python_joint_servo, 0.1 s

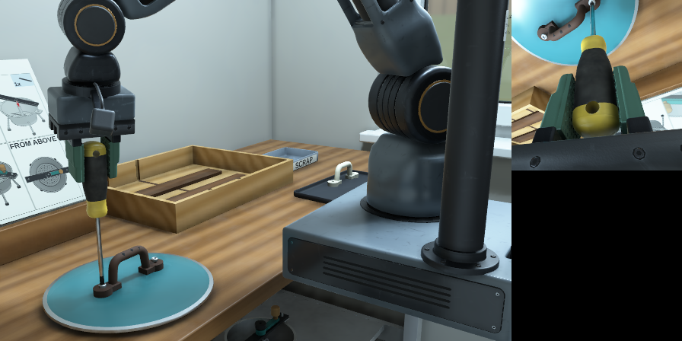R joints -55 24 98 -11 55 -98, 362 372 200, 17 -4 -98, 36 93 2, 32. Torso joints 519. Base. Camera -207 797 368, 56 -79 -25, -81 -58 -1
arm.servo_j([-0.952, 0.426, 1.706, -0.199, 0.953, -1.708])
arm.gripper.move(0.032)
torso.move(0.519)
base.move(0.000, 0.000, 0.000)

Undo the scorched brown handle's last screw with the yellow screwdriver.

arm.servo_j([-0.953, 0.427, 1.708, -0.211, 0.950, -1.701])
arm.gripper.move(0.022)
